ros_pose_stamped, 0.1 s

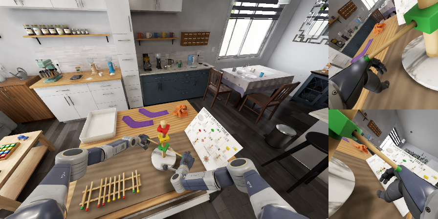R 530 -155 957, 47 -25 -85, 75 -39 53, 26, tips 15 26 125, 24 67 125, 6 67 125, -10 40 66, -21 39 60. L 649 147 947, 8 -4 -100, -89 45 -9, 26, tips 15 -26 124, 24 -67 125, 6 -67 125, -10 -40 66, -21 -39 60. Base. Head 0 37. Camera 122 1 1711, 79 0 -61, 0 -100 0
right_pose: {position: {x: 0.5300, y: -0.1555, z: 0.9573}, orientation: {x: 0.821, y: 0.500, z: 0.141, w: 0.237}}
right_gripper: {position: 0.0259}
right_thumb: {thumb_x: 0.0151, thumb_y: 0.0263, thumb_z: 0.1247}
right_index: {index_x: 0.0238, index_y: 0.0670, index_z: 0.1252}
right_middle: {middle_x: 0.0059, middle_y: 0.0673, middle_z: 0.1252}
right_ring: {ring_x: -0.0097, ring_y: 0.0401, ring_z: 0.0661}
right_little: {little_x: -0.0210, little_y: 0.0392, little_z: 0.0599}
left_pose: {position: {x: 0.6491, y: 0.1471, z: 0.9473}, orientation: {x: -0.522, y: 0.852, z: -0.039, w: 0.023}}
left_gripper: {position: 0.0260}
left_thumb: {thumb_x: 0.0145, thumb_y: -0.0263, thumb_z: 0.1242}
left_index: {index_x: 0.0236, index_y: -0.0674, index_z: 0.1251}
left_middle: {middle_x: 0.0061, middle_y: -0.0672, middle_z: 0.1255}
left_ring: {ring_x: -0.0097, ring_y: -0.0401, ring_z: 0.0659}
left_little: {little_x: -0.0213, little_y: -0.0389, little_z: 0.0596}
base: {forward: 0.0000, left: 0.0000, turn_left: 0.000}
head: {pan: 0.001, tilt: 0.650}

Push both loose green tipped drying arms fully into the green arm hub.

right_pose: {position: {x: 0.5350, y: -0.1492, z: 0.9576}, orientation: {x: 0.821, y: 0.500, z: 0.141, w: 0.237}}
right_gripper: {position: 0.0255}
right_thumb: {thumb_x: 0.0153, thumb_y: 0.0263, thumb_z: 0.1247}
right_index: {index_x: 0.0237, index_y: 0.0668, index_z: 0.1251}
right_middle: {middle_x: 0.0059, middle_y: 0.0674, middle_z: 0.1252}
right_ring: {ring_x: -0.0097, ring_y: 0.0401, ring_z: 0.0662}
right_little: {little_x: -0.0207, little_y: 0.0393, little_z: 0.0599}
left_pose: {position: {x: 0.6450, y: 0.1378, z: 0.9459}, orientation: {x: -0.519, y: 0.854, z: -0.037, w: 0.025}}
left_gripper: {position: 0.0262}
left_thumb: {thumb_x: 0.0146, thumb_y: -0.0270, thumb_z: 0.1242}
left_index: {index_x: 0.0233, index_y: -0.0672, index_z: 0.1255}
left_ring: {ring_x: -0.0099, ring_y: -0.0404, ring_z: 0.0656}
left_little: {little_x: -0.0210, little_y: -0.0389, little_z: 0.0597}
base: {forward: 0.0001, left: -0.0002, turn_left: 0.000}
